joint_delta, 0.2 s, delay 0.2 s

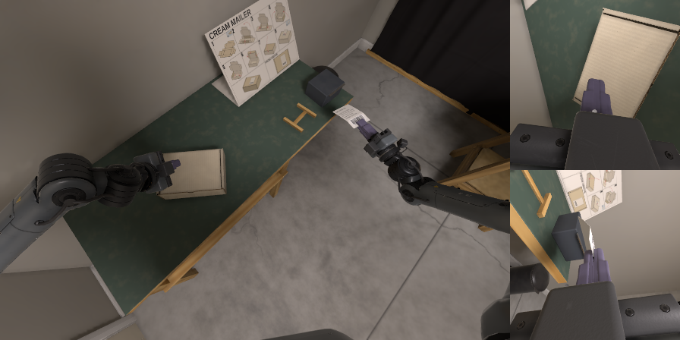R joints 55 64 -117 72 57 8 1, 594 -447 135, 93 36 -4, 4 1 100, 0. L joints 48 57 -53 125 -67 -37 49, 495 196 200, 55 -24 -80, -83 -13 -54, 0. Torso joints 638. Base. Head -8 68. Camera 216 -8 766, 37 -5 -93, -14 -99 0

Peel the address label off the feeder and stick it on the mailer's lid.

R500500500499500501501499 L500499500500501499500500 B460614419
